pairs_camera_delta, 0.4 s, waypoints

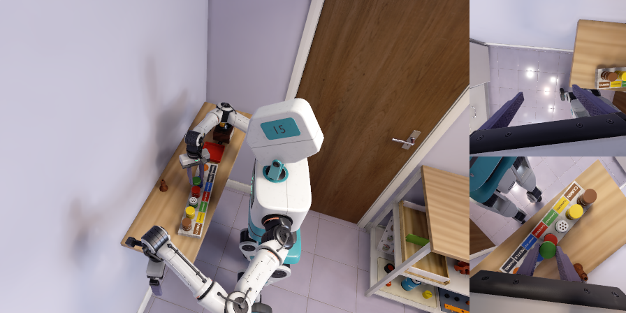R -184 111 1478, -4 73 69, -91 26 -33, 42. L -250 404 1079, -9 65 76, 7 -75 65, 128. Base. Camera 1335, 9 -65 -76

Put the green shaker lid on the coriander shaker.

R: position x=-10 y=+68 z=-30 rotation rx=-0.3 ry=+1.8 rz=+1.8 grip=-8 | L: position x=+0 y=+0 z=+0 rotation rx=+0.1 ry=+0.0 rz=+0.0
